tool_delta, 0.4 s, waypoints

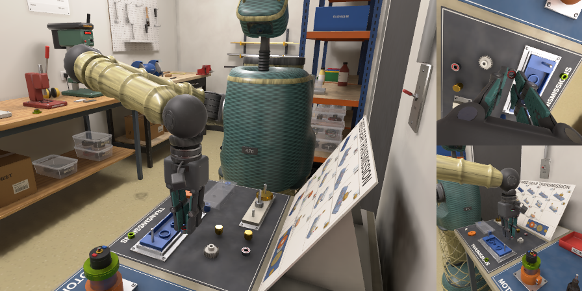R -63 366 565, 0 100 -2, -92 1 40, 18. Camera 429, 0 32 95, 100 -1 0

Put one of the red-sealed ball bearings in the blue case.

R489559515499499500492
